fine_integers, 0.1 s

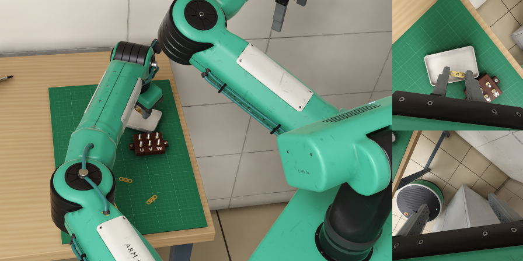R 408 -573 1110, 0 0 -100, 0 -100 0, 110. L 610 -308 886, 8 -29 -95, -99 8 -11, 29. Camera 23 565 1969, 30 -61 -73, -83 -54 10
40793,-57276,110954,-31404,-13,37,11000,61028,-30788,88643,19953,-22056,4078,2929

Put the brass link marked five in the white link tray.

40786,-57253,110968,-31414,-13,21,11000,61418,-30906,87404,21422,-20283,4165,2518
